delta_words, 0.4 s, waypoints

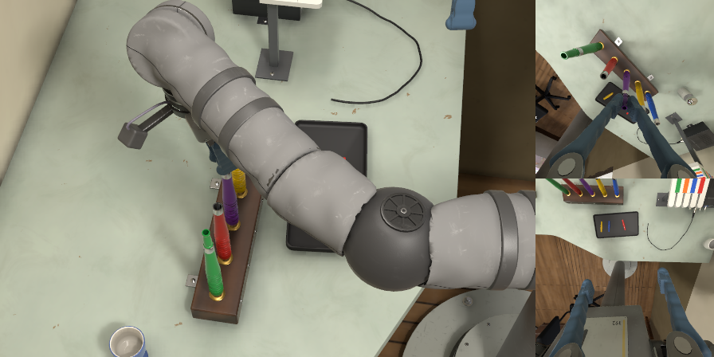R 208 715 760, 0 100 0, -2 0 100, 124. L -85 923 644, 16 98 6, -44 2 90, 8. Camera 1139, -2 83 55, 100 3 0

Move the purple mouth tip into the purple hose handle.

R right 0 L down 5 tipleft 1 close 8
